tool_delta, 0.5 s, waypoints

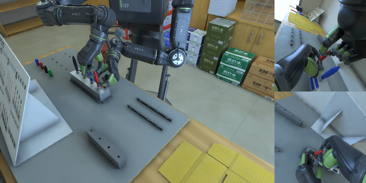R -179 421 577, 5 100 2, -73 5 -68, 1, tips 14 35 106, 19 56 108, 7 46 62, -10 44 56, -22 42 51. L -180 461 573, -68 39 -62, -68 -1 74, 0, tips 17 -37 105, 19 -57 110, 6 -45 63, -10 -43 56, -22 -41 51. Base. Camera 1361, -2 66 75, 100 3 0

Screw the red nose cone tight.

R499499500500499519499t508526481i507475477m500500500r500500500l501500500 L499498500501500500500t505477488i507527472m500500500r500500500l501500501 B500500500
